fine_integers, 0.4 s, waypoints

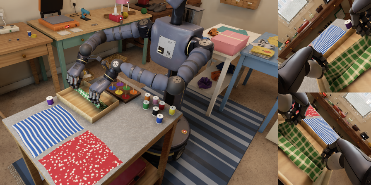R 637 -213 847, 13 5 -99, 92 35 14, 0, tips 16 47 121, 22 59 125, 4 57 124, -13 54 122, -27 57 109. L 634 -44 849, 15 -2 -99, -98 10 -15, 0, tips 16 -43 122, 20 -56 125, 4 -55 124, -13 -51 122, -28 -53 110. Base. Camera 1101 669 1525, -61 -53 -59, -69 72 7
63728,-21300,84737,17312,25188,1856,0,1625,4703,12125,2170,5872,12479,421,5685,12396,-1258,5446,12183,-2712,5663,10935,63442,-4388,84889,-20309,22583,-1721,0,1570,-4259,12224,2017,-5643,12519,377,-5491,12440,-1285,-5094,12178,-2764,-5294,10958,0,0,0

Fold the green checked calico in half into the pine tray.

63728,-21300,84937,17344,25165,1842,0,1768,5980,11525,2031,4829,12112,397,5477,12270,-1259,5513,12184,-2724,5737,10936,63446,-4399,85033,-20323,22568,-1724,0,1767,-5727,11555,1974,-4473,12087,411,-5029,12234,-1284,-5209,12177,-2742,-5432,10960,4,0,6
